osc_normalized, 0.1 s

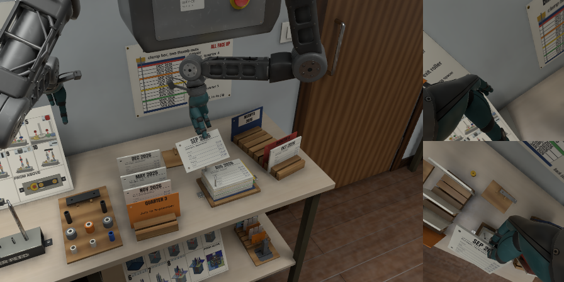R 106 -55 202, -81 -2 -59, 59 -11 -80, 0, tips 15 39 124, 23 54 126, 6 54 125, -10 42 56. L 284 347 295, 0 0 -100, -100 0 0, 96, tips 15 12 123, 21 -106 124, 4 -106 125, -13 -107 122. Base. Camera -777 295 915, 73 -31 -61, -39 -92 0

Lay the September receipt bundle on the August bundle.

[-0.010, -0.064, -0.038, -0.009, 0.119, -0.009, 1.00, 0.000, 0.000, 0.000, 0.000, 0.000, 0.000, 0.000, 0.000, 0.000, 0.000, 0.000, 0.000, 0.000, 0.000, 0.000, 0.000, 0.000, 0.000, -1.00, 0.000, 0.000, 0.000, 0.000, 0.000, 0.000, 0.000, 0.000, 0.000, 0.000, 0.000, 0.000, 0.000, 0.000, 0.000]
